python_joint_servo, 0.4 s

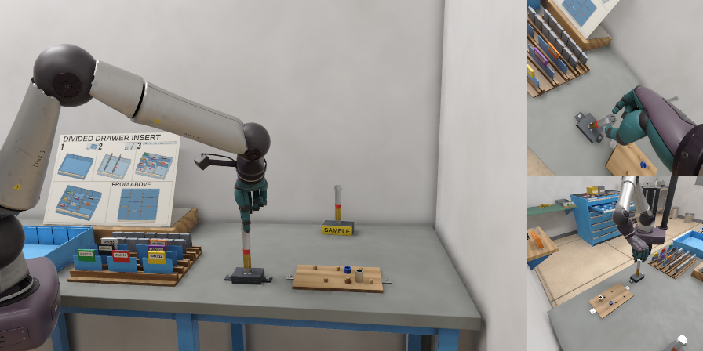R joints 33 36 36 85 19 58 -88, 569 35 142, 1 0 -100, 27 96 0, 16, tips 15 25 124, 15 68 126, 6 44 74, -10 40 66, -21 39 60. Torso joints 650. Base. Camera 247 -913 473, 36 91 -21, 93 -37 -4
arm.servo_j([0.579, 0.622, 0.620, 1.481, 0.337, 1.017, -1.542])
arm.gripper.move(0.016)
arm.move_thumb(0.015, 0.025, 0.124)
arm.move_index(0.015, 0.068, 0.126)
arm.move_middle(0.006, 0.044, 0.074)
arm.move_ring(-0.010, 0.040, 0.066)
arm.move_little(-0.021, 0.039, 0.060)
torso.move(0.650)
base.move(0.000, 0.000, 0.000)

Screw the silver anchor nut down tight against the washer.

arm.servo_j([0.556, 0.688, 0.639, 1.389, 0.282, 1.145, -1.629])
arm.move_thumb(0.015, 0.025, 0.125)
arm.move_index(0.015, 0.068, 0.125)
arm.move_little(-0.021, 0.039, 0.059)
